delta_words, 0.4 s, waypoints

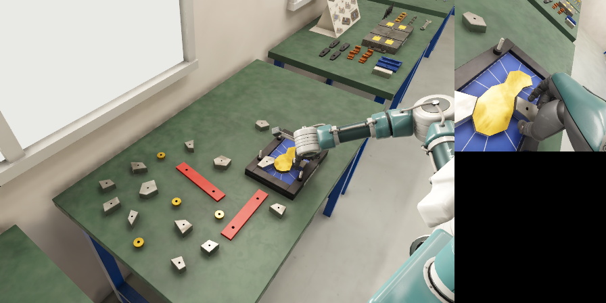R 277 807 798, -4 100 5, 50 -2 87, 24, tips 16 20 125, 15 74 126, 7 44 74, -10 40 66, -21 39 60. Base. Camera 1696, 2 69 72, 100 -2 0

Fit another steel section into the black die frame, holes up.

R left 19 up 38 near 11 ccw 7 open 7t499495500i500505500m500500500r500500500l500500500 B500500500
